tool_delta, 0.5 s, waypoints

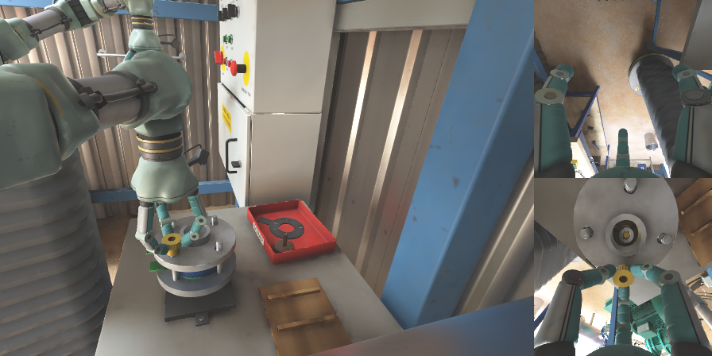R -141 300 376, 0 100 0, 57 0 -82, 26, tips 0 -20 146, 18 11 146, -19 13 146. L -372 133 953, 0 100 0, 71 0 -71, 142, tips 0 82 147, 71 -41 147, -71 -41 147. Base. Camera 462, 2 43 90, 100 -5 0

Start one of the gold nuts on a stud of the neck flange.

R498500501500499650485t500514494i481492490m516489491 L499500500500500500500 B500500500
